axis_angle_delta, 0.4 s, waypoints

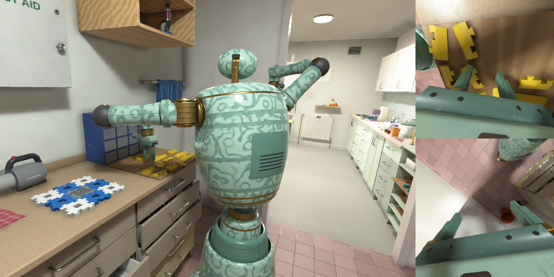R 326 -467 328, 0 0 -100, 0 100 0, 110. L 443 282 58, -10 -3 -99, 95 29 -11, 52. Base. Camera -662 593 445, 83 -50 -24, -51 -86 4

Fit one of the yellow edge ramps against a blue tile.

right position: 0.0 0.0 0.0; rotation: 0.81 -0.59 -0.07 0.1
left position: 5.9 -13.3 -0.5; rotation: 0.00 0.03 1.00 17.1
base: 0.0 0.0 0.0
